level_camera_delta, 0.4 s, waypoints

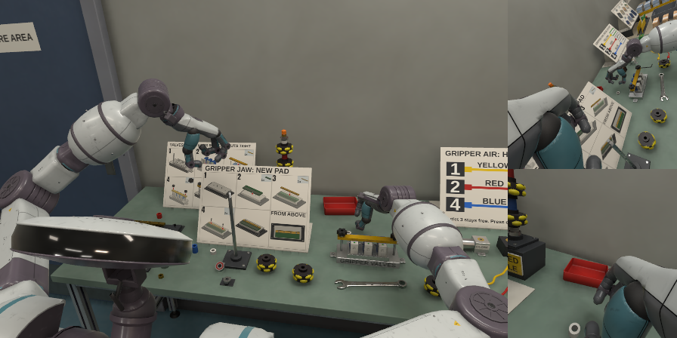R 332 729 1103, -33 92 21, 22 -14 97, 17, tips 24 32 133, 25 85 135, 9 54 93. L -164 415 974, 2 100 -1, -84 1 -55, 24, tips 24 -27 133, 25 -89 136, 9 -54 93. Base. Camera 798, -3 41 91, 100 6 0

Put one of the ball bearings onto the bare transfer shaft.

R500501501500500500499t500500500i500500499m500500500 L497637495517546507501t500500501i500501500m500500500 B500500500
